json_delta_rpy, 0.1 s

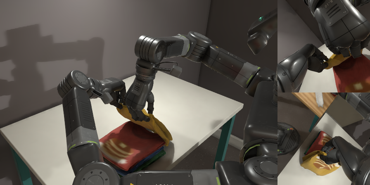R 415 35 181, -9 -43 -90, 24 86 -44, 4, tips 14 35 125, 21 54 125, 4 54 125, -13 51 122, -27 51 110. L 529 11 181, -10 -43 -90, 14 89 -44, 0, tips 16 -34 124, 25 -48 125, 3 -49 125, -13 -47 122, -27 -49 109. Base. Camera 127 630 629, 42 -77 -48, -87 -49 3

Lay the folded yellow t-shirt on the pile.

{"right": {"position": {"x": 1.2, "y": 5.6, "z": -3.7}, "rotation": {"roll": -0.5, "pitch": -0.1, "yaw": 0.0}, "grip": 0.00}, "left": {"position": {"x": 1.3, "y": 5.0, "z": -3.3}, "rotation": {"roll": -0.3, "pitch": -0.1, "yaw": 0.0}}}
